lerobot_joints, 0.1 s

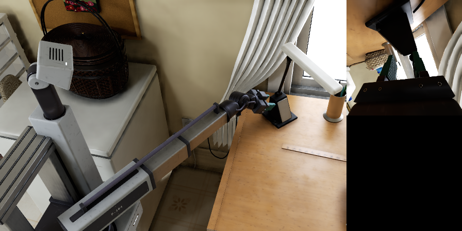R joints -60 161 189 -18 -35 35, 527 764 883, 56 62 -55, -63 75 21, 40. Torso joints 513. Base. Camera 652 -482 2084, -30 64 -71, 94 31 -12
{"j1.pos": -60.0, "j2.pos": 161.1, "j3.pos": 189.2, "j4.pos": -17.6, "j5.pos": -34.9, "j6.pos": 35.3, "grip.pos": 43, "t1.pos": 513.2, "forward.pos": 0.0, "left.pos": 0.0, "turn_left.pos": 0.0}

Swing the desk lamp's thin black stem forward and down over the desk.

{"j1.pos": -60.1, "j2.pos": 160.2, "j3.pos": 188.3, "j4.pos": -18.2, "j5.pos": -34.0, "j6.pos": 35.9, "grip.pos": 43, "t1.pos": 541.0, "forward.pos": -0.1, "left.pos": 0.0, "turn_left.pos": 0.0}
